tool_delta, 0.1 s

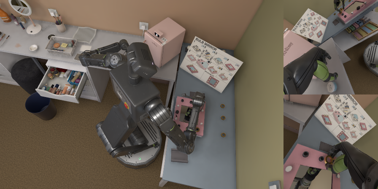R 401 1350 705, 1 100 3, 45 -3 89, 26, tips 15 26 124, 23 67 125, 6 67 125, -10 43 56, -22 42 51. L -29 1303 1021, 0 100 -1, -99 0 10, 37, tips 15 -12 124, 15 -82 125, 6 -44 74, -9 -41 66, -21 -39 60. Base. Camera 1441, 0 87 49, 100 0 0

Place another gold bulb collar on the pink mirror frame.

R520505509500500500486t500512497i499494499m500494498r500500500l500500500 L500500500t500500500m500500500r500500500l500500500 B500500500
